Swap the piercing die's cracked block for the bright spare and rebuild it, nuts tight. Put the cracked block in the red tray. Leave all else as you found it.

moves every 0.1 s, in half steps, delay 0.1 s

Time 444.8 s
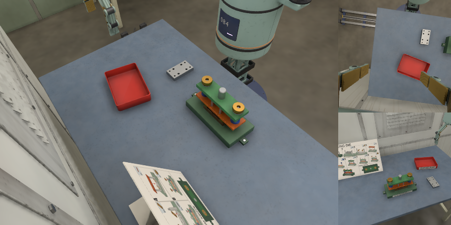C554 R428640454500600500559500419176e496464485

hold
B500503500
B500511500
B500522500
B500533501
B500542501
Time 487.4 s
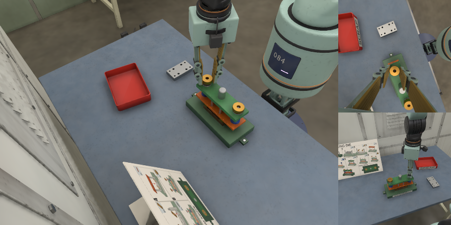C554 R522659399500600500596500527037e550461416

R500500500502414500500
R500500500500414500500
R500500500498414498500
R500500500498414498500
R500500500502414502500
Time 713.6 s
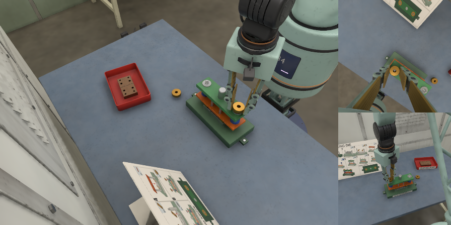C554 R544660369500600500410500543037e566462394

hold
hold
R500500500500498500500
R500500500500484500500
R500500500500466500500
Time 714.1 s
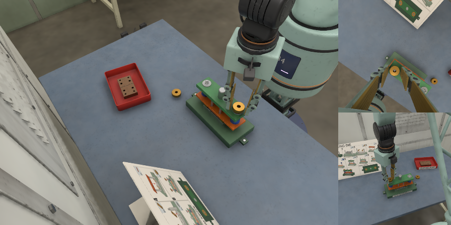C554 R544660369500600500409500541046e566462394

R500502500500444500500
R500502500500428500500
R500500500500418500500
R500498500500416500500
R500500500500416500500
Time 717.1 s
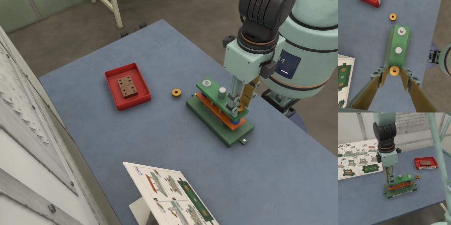C554 R544660369500600500573500568046e566462394

R498500500500418500500
R500500500500418500500
R500500500500416500500
R500500500500416500500
R500500500500416500500
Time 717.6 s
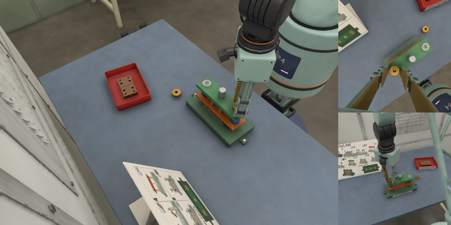C554 R544660369500600500506500600046e566462394

R500500500500416500500
R500500500500434500500
R500500500500468500500
R500500500500492500500
hold
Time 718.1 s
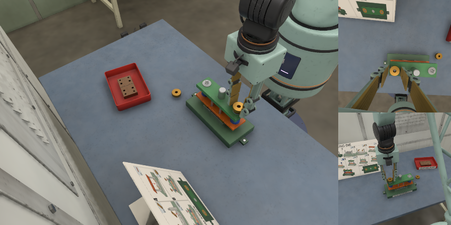C554 R544660369500600500448500585046e567462394

hold
R500500500500502500478
hold
hold
hold
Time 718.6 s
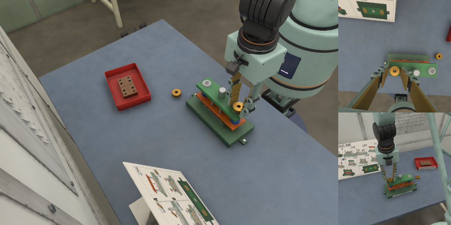C554 R544660369500600500448500586037e566462394

hold
hold
R500500500500508500500
R500500500500524500500
R500500500500546500500
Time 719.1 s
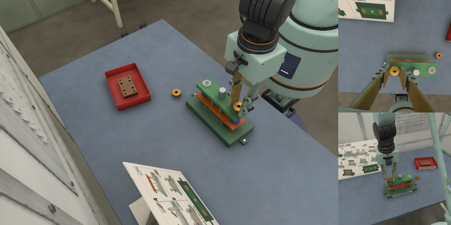C554 R544660369500600500455500589037e566462394

R500500500500566500500
R500500500500580500500
R500500500500584500500
R500500500500584500500
R500500500500584500500
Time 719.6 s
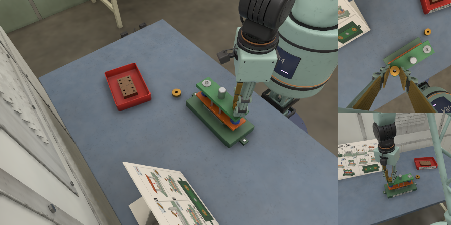C554 R544660369500600500521500598037e566462394

R500500500500584500500
R500500500500584500500
R500500500500584500500
R500500500500584500500
R500500500500584500500
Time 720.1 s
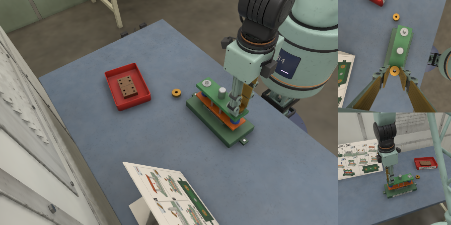C554 R544660369500600500583500556037e566462394

R500500500500584500500
R500500500500584500500
R500500500500582500500
R500500500500582500500
R500500500500584500500
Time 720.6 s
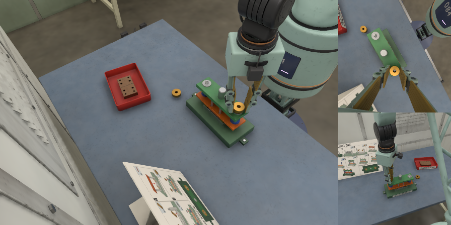C554 R544660369500600500600500491037e566462394

R500500500500584500500
R500500500500584500500
R500500500500584500500
R500500500500584500500
R500500500500584500500
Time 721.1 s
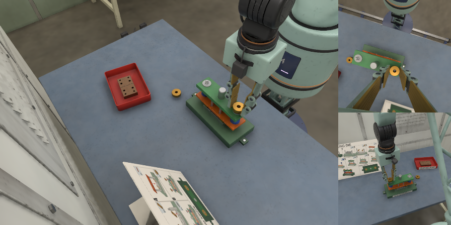C554 R544660369500600500560500420037e566462394

R500500500500584500500
R500500500500584500500
R500500500500584500500
R500500500500584500500
R500500500500584500500
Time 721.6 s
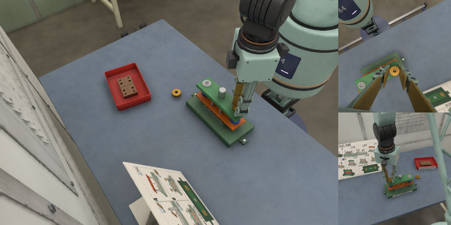C554 R544660369500600500488500401037e566462394

R500500500500584500500
R500500500500584500500
R500500500500584500500
R500500500500582500500
R500500500500582500500
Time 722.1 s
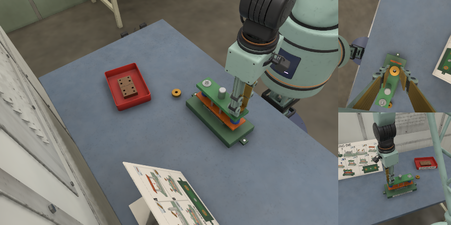C554 R544660369500600500423500437037e566462394

R500500500500584500500
R500500500500584500500
R500500500500584500500
R500500500500584500500
R500500500500584500500
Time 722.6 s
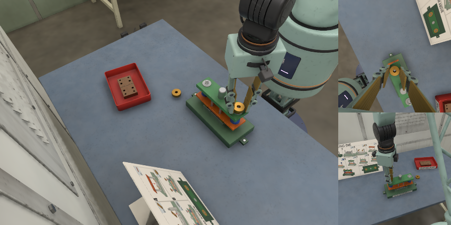C554 R544660369500600500400500507037e566462394

R500500500500576500500
R500500500500546500500
R500500500500516500500
R500500500500502500500
hold
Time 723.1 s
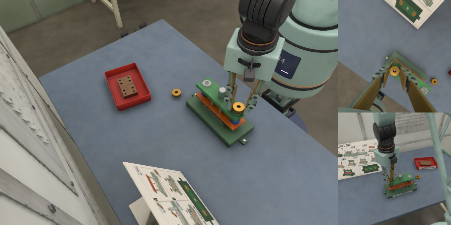C554 R544660369500600500409500542037e566462394

hold
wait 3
R500500500500500500510
R500500500500500500509
hold
R500500500500498500500
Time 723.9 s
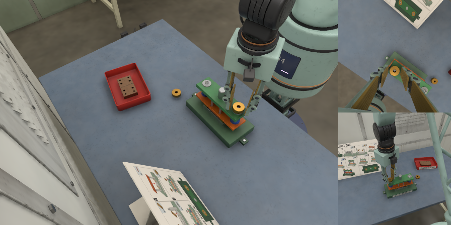C554 R544660369500600500410500543047e566462394

R500500500500496500500
R500500500500484500500
R500500500500468500500
R500500500500446500500
R500500500500428500500
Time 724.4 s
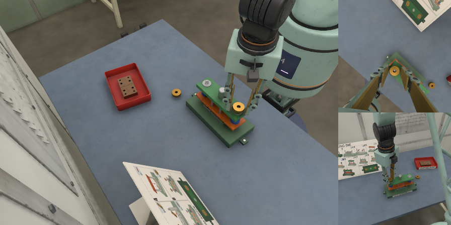C554 R544660369500600500402500521046e566462394

R500500500500418500500
R500500500500416500500
R500500500500416500500
R500500500500416500500
R500500500500416500500
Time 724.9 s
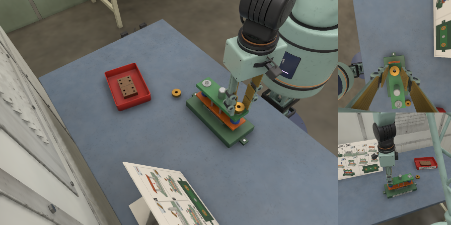C554 R544660369500600500414500449046e566462394

R500500500500416500500
R500500500500416500500
R500500502500416500500
R500500502500416500500
R500500500500416500500
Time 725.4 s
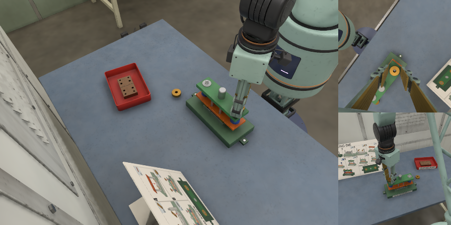C554 R544660369500600500466500406046e566462394

R500500498500418500500
R500500500502418500500
R500500500502416500500
R500500500500416500500
R500500500500416500500
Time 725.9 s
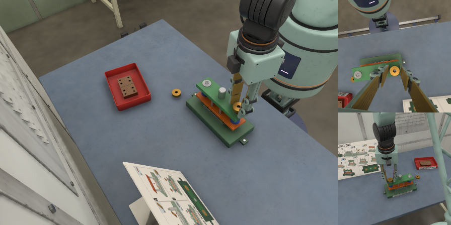C554 R544660369500600500541500409046e566462394

R500500500500416500500
R500500500500416500500
R500500500500416500500
R500500500500416500500
R500500500500416500500
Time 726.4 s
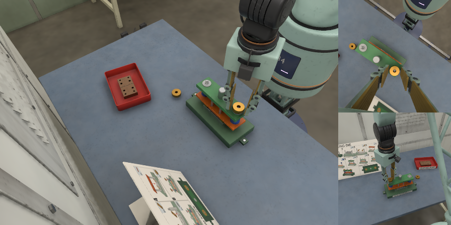C554 R544660369500600500593500462046e566462394

R500500500500418500500
R500500500500418500500
R500500500500416500500
R500500500500416500500
R500500500500416500500
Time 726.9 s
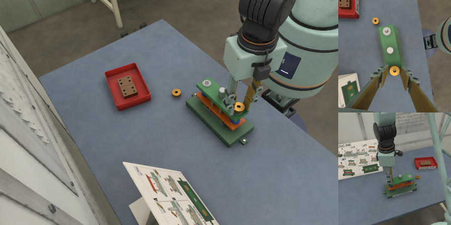C554 R544660369500600500593500536046e566462394

R500500500500416500500
R500500500500416500500
R500500502500418500500
R500500500500416500500
R500500500500416500500
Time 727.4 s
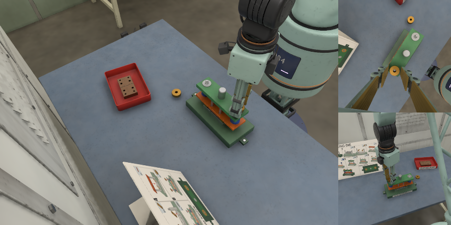C554 R544660369500600500535500594046e566462394

R500500500500416500500
R500500500500418500500
R500500500500418500500
R500500500500416500500
R500500500500434500500
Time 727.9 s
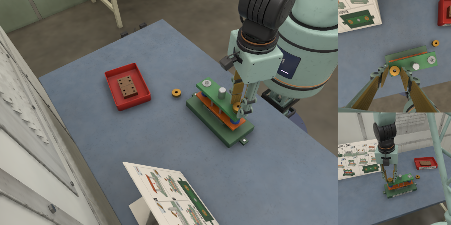C554 R544660369500600500468500595046e566462394

R500500500500468500500
R500500500500492500500
hold
hold
R500500500500502500478
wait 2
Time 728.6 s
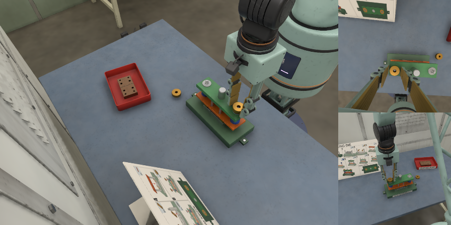C554 R544660369500600500448500586046e566462394

hold
hold
hold
R500500500500508500500
R500500500500524500500
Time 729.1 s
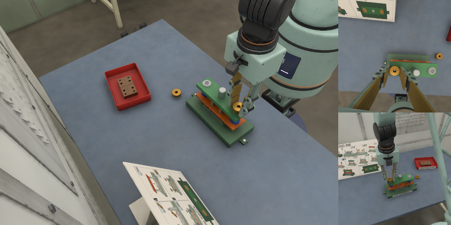C554 R544660369500600500448500586037e566462394

R500500500500546500500
R500500500500566500500
R500500500500580500500
R500500500500584500500
R500500500500584500500
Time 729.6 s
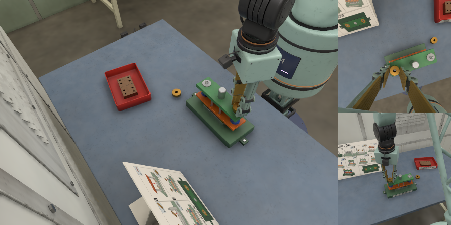C554 R544660369500600500499500600037e566462394

R500500500500584500500
R500500500500584500500
R500500500500584500500
R500500500500584500500
R500500500500584500500
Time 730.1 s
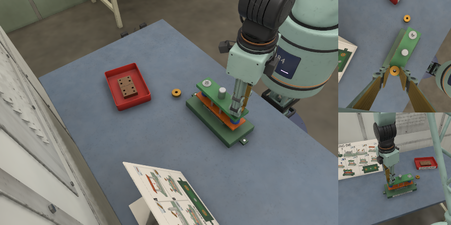C554 R544660369500600500568500573037e566462394

R500500500500584500500
R500500500500584500500
R500500500500582500500
R500500500500582500500
R500500500500584500500
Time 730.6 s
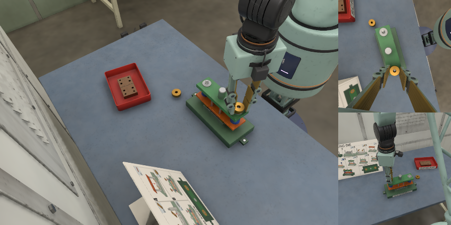C554 R544660369500600500599500514037e566462394

R500500500500584500500
R500500500500584500500
R500500500500584500500
R500500500500584500500
R500500500500584500500
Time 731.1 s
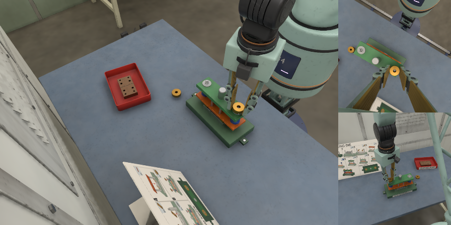C554 R544660369500600500577500436037e566462394

R500500500500586500500
R500500500500584500500
R500500500500584500500
R502500500500584500500
R502500500500586500500
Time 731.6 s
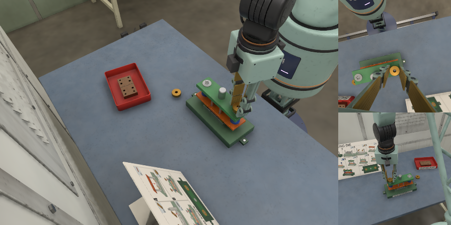C554 R544660369500600500511500401037e566462393

R500500500500584498500
R500500500500584498500
R500498500500584500500
R500498500500586502500
R500498500500584502500
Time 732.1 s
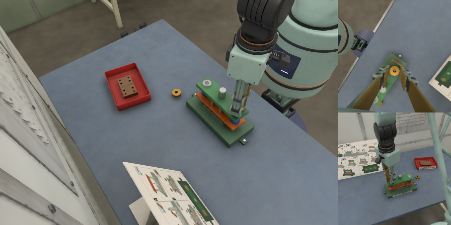C554 R544661369500600501439500420037e566463393

R500498500498584498500
R500498500498586500500
R500498500500586500500
R500498500502584500500
R500498500500584500500
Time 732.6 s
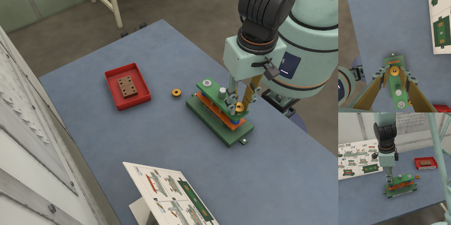C554 R544660369500600500401500484037e566463394

R500500500498586502500
R500500500500578502500
R500500500500550498500
R500500500500520500500
hold
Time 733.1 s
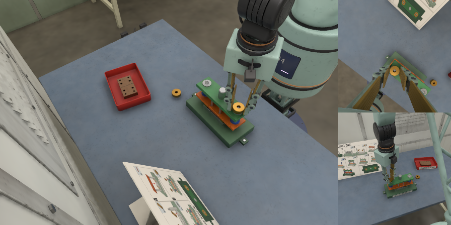C554 R544660369501600500409501541037e566462394

hold
R500500500502502500515
hold
hold
hold
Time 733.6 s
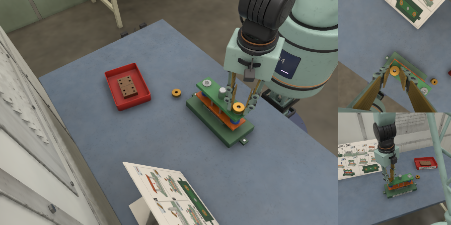C554 R544660369500600500409500542041e566462394

hold
hold
R500498500
R500486500
R500468500
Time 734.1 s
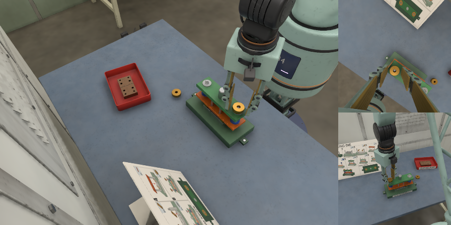C554 R544660369500600500409500542052e566462394

R498442502500496500500
R493426507500490500500
R480432518500470500500
R467452530502450498500
R456482537502436498500
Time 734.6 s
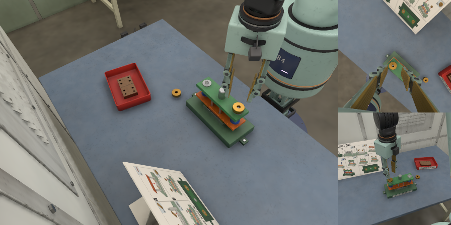C554 R542645372499600499404500529052e575454406

R452500539502432500500
R452516541502430502500
R452524541502430502500
R452528541502430502500
R452530541502432502500
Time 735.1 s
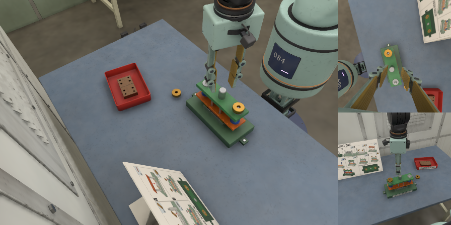C554 R528648383501600499407501462052e566455413

R454530541500430502500
R452530541500430504500
R452530543502430504500
R452530541502430504500
R450532543502428502500
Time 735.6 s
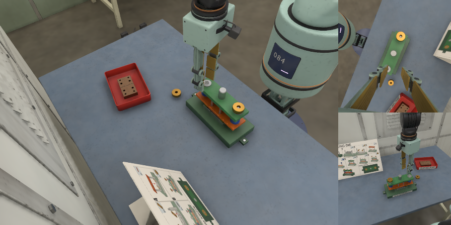C554 R518654392501600499442500418052e555459415

R450532543502428502500
R452532543502428504500
R452534543500428504500
R450540543500428504500
R448550544502428502500
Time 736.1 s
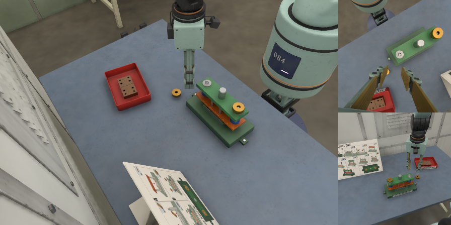C554 R505663403501600499504499400052e541466419

R452562543502430502500
R458570539502440504500
R471572527502458504500
R483562514500474504500
R493544507
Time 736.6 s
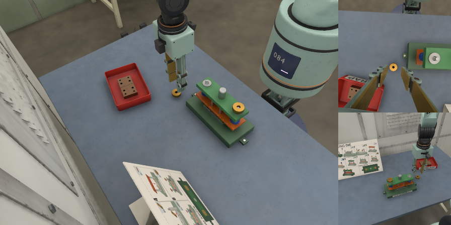C554 R495681412501600500554499416052e519481422

R498526504
hold
R502504500502500502500
R500500502
hold
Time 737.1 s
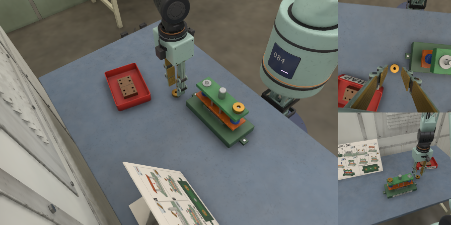C554 R495684413500600500555500417052e517484420

hold
R500510500
R500522500
R500532500
R500534500
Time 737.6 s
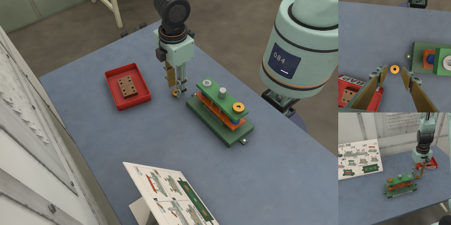C554 R494688413500600500555500417052e514487419

R500526502
R500516500
R502506500
hold
hold
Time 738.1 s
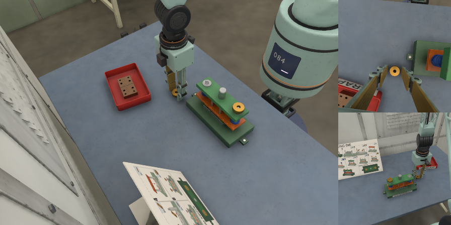C554 R495692413500600500555500417052e511491418

R500498502498500500472
hold
hold
R500500500500500500500
hold
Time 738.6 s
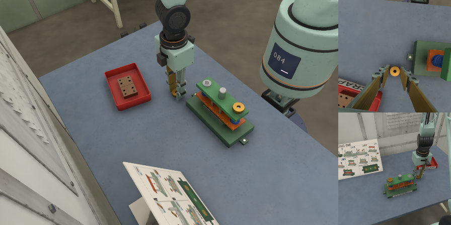C554 R495692413500600500555500417037e510490419

hold
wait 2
R500488498
R500472498500498500500
R506444497500488500500
R510424497500474500500
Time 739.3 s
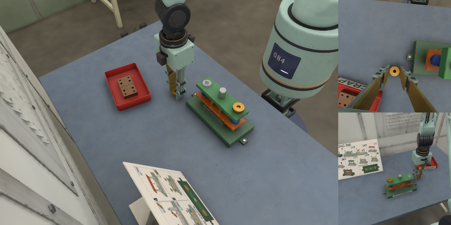C554 R495690413500600500556500417036e512488419

R519418492500452500500
R525424487500434498500
R527440485502424498500
R529450485502422498500
R529460485500422498500
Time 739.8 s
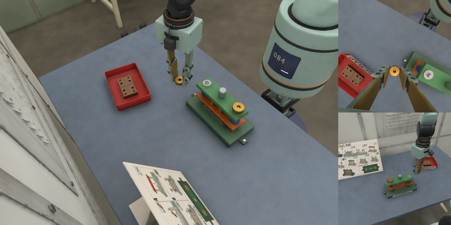C554 R500670411499600500590501456036e532471422

R529464485500422498500
R529468485500422498500
R529470485500422498500
R529470485500422498500
R529470485500422498500
